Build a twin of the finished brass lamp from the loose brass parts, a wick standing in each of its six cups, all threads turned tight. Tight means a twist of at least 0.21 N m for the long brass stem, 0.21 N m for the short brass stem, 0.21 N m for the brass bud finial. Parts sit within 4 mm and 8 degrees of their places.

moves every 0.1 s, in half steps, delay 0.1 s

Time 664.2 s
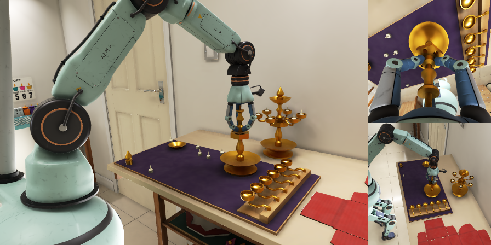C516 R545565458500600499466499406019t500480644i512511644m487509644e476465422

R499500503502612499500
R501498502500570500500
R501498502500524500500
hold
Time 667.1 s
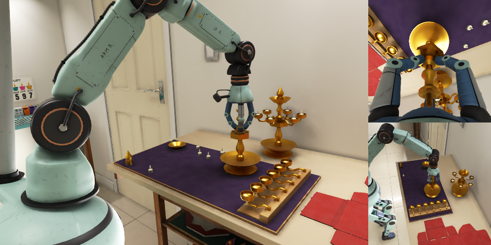C516 R545565458501600501493499600023t500480644i515510644m483509645e475465422

R499502498498384501500m506498498
R499502498500384500500m507498498
R499500498500384500500i495496498
R499500498500394500500i495496497m507499497
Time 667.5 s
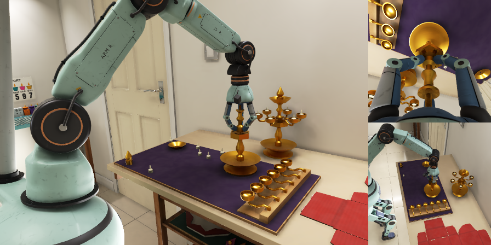C516 R545565458500600501418500557022t500479645i516508644m483509645e476465422

R499502498500434500500i494497497m508499497
Rt500504498
Ri494498497
Ri494499497m508499497
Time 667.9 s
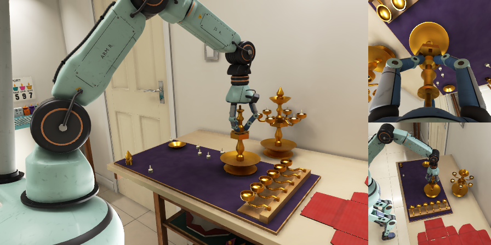C516 R545565458500600500402500520022t500479644i515509644m484509645e476465422

Rt500502500i496498499m507498498
Rt500512495i485491492m518491490
R500500500500504500500t500522489i473484481m529484479
R500502500500510500500t500525485i470483476m533482474
R500500500500520500500t500524486i470483477
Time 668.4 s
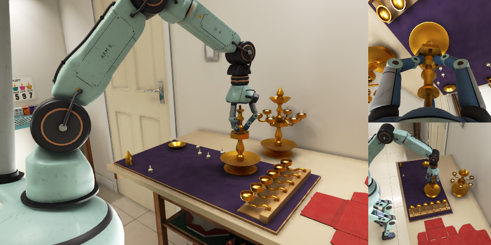C516 R545565458500600500403500524019t500481644i515508644m485508645e476465422

R499500498498556501500t500521488i473485481m529484479
R499500498498592501500t500520489i474486482m528485480
R499500498500608500500t500517492i478488486m524487484
R499500498500614500500t500520489i475486482m528485480
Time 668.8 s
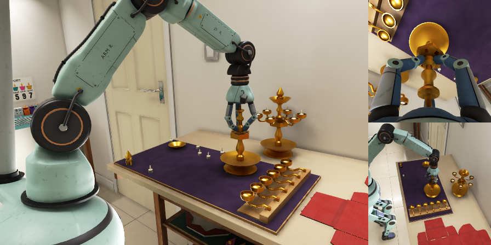C516 R545565458500600500433500574020t500481644i515508644m485508645e476465422

R499500498500612500500t500522487i472484479m530483477
R499500498500614500500t500524486i470483477m532482475
R498500496500612500500
R498500496501612502500
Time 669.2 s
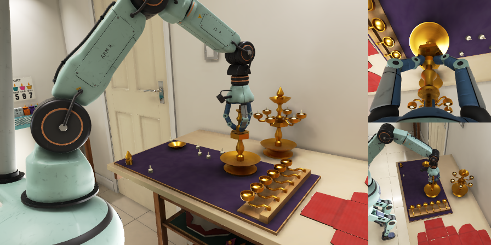C516 R545565458501600500512500599019t500481644i515508644m485509645e475465422

R497500497501612502500t500523487
R497500497500608500500
R497500497500584500500
R497500497500562500500
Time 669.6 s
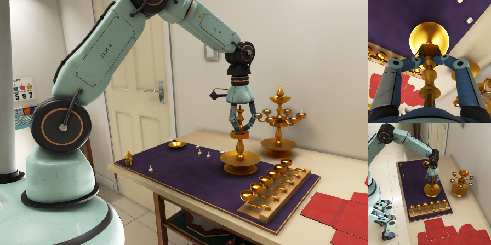C516 R545565458501600500577499563019t500482644i515509644m485509645e475465422

R497500497501552502500
R497500497501550502500
R497500499498550501500
R497500499498550501500t500522487i469482475
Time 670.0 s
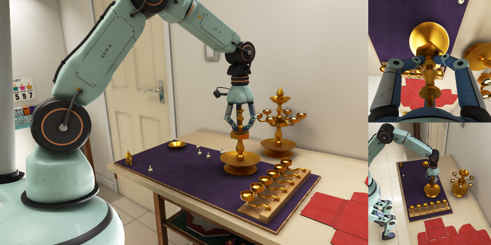C516 R545565458501600500596499529019t500482644i515509644m485509645e475465422

R497500497500548500500
R495500498500550500500
R496500500501550502500
R497500499501550502500
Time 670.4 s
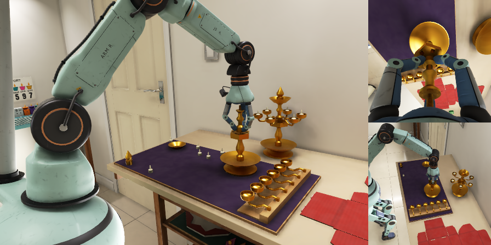C516 R545565458501600500600499492019t500482644i515509644m485509645e475465422

R497500499500550500500
R496500500500548500500
R496500500500548500500
R496500500500550500500
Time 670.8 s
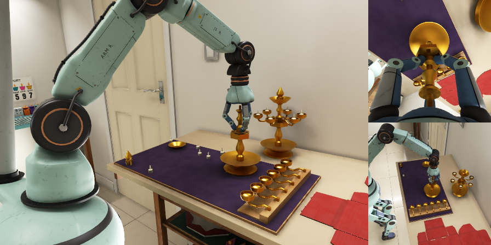C516 R545565458501600500590499456019t500482644i515508644m485509645e475465422

R496500500501550502500i468484475m530480475
R496500500501550502500
R496500500500550500500
R496500500500550500500
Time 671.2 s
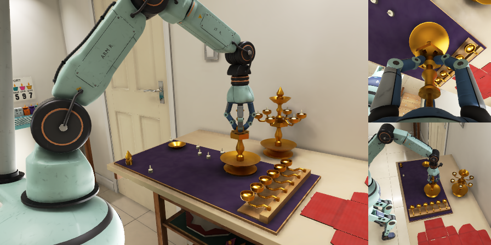C516 R545565458501600500567499426019t500482644i515509644m485509645e475465422

R496500500500550500500
R496500500501550502500
R496500500501550502500
R496500500500550500500
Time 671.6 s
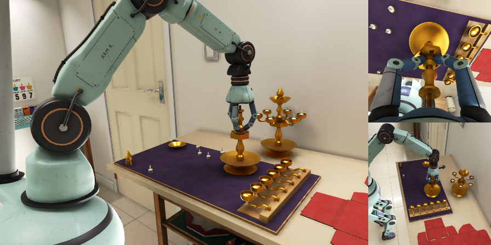C516 R545565458501600500536499407019t500482644i515509644m485508645e476465422

R496500500500550500500
R496500500500550500500
R496500502500550500500
R496500502500550500500
